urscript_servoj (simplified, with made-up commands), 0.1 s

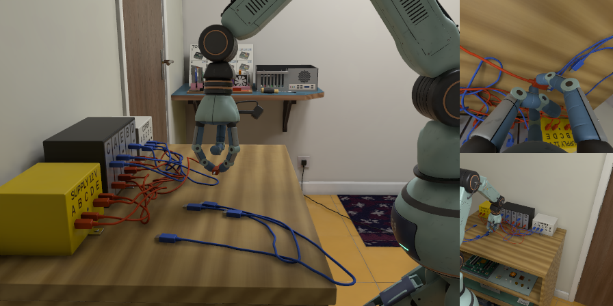R joints -1 17 105 12 46 -87, 452 51 888, 2 16 -99, 18 97 16, 18, tips 0 28 103, 11 1 144, -12 1 144. Torso joints 185. Base. Camera 405 944 1160, 2 -96 -26, -100 -2 -1
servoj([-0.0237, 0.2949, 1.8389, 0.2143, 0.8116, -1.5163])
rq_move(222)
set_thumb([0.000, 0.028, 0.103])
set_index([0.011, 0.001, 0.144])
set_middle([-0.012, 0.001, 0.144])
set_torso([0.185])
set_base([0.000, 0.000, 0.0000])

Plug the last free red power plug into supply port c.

servoj([-0.0750, 0.3414, 1.7372, 0.1915, 0.8032, -1.1439])
rq_move(248)
set_thumb([0.000, 0.029, 0.102])
set_index([-0.006, -0.001, 0.134])
set_middle([0.006, 0.000, 0.135])
set_base([0.000, 0.000, 0.0001])
